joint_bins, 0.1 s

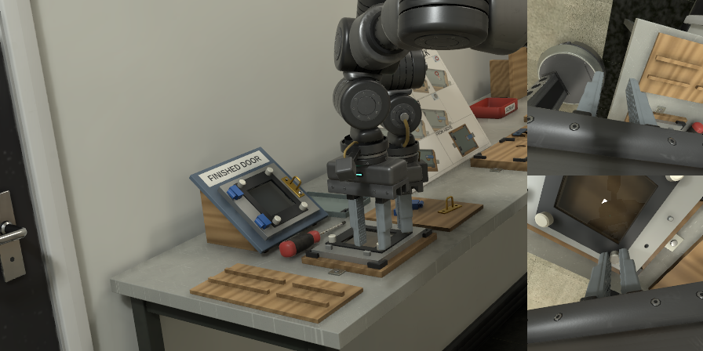R joints 100 -1 -110 106 -68 4 1, 425 -6 37, 0 0 -100, 27 -96 0, 13. L joints 116 39 -119 118 -70 12 47, 469 284 119, 0 0 -100, 87 -49 0, 31. Torso joints 736. Base. Camera 395 1465 560, 18 -95 -27, -98 -16 -11

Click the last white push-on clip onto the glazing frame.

127 128 127 126 129 127 127 1 128 128 128 127 128 128 127 71 128 128 128 128
